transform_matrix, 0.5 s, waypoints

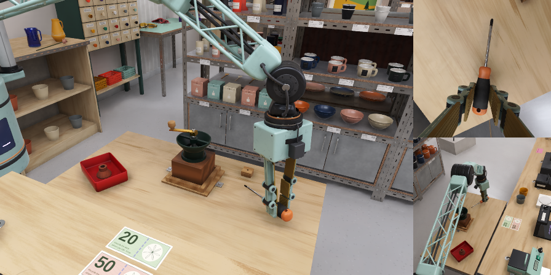R 1081 176 872, 11 -5 -99, 57 82 2, 32. Base. Camera 1168 -457 1417, -38 78 -49, 89 45 2
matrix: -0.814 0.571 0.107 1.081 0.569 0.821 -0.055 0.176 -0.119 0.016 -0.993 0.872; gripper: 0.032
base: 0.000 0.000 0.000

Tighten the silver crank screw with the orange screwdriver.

matrix: -0.408 0.902 0.141 1.004 0.850 0.431 -0.303 0.174 -0.334 -0.004 -0.942 0.903; gripper: 0.027
